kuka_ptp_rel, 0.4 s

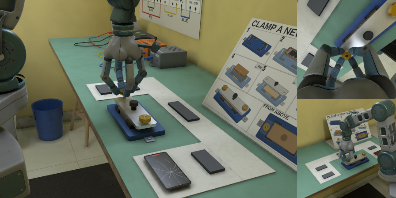R joints -32 44 11 118 0 52 -166, 506 20 67, 0 0 -100, -90 44 0, 24, tips 0 -21 156, 22 0 157, 0 22 157, -21 0 157. Torso joints 557. Base. Camera -73 -592 387, 69 61 -39, 67 -74 2

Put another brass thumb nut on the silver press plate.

PTP_REL {A1 0.03, A2 -0.07, A3 0.79, A4 0.50, A5 -0.01, A6 -1.30, A7 0.05}
GRIP(9.7)
SET_index({index_x -2.0, index_y 1.0, index_z -1.0})
SET_middle({middle_x 1.0, middle_y -1.3, middle_z -1.5})
SET_ring({ring_x 1.2, ring_y 0.5, ring_z -0.6})
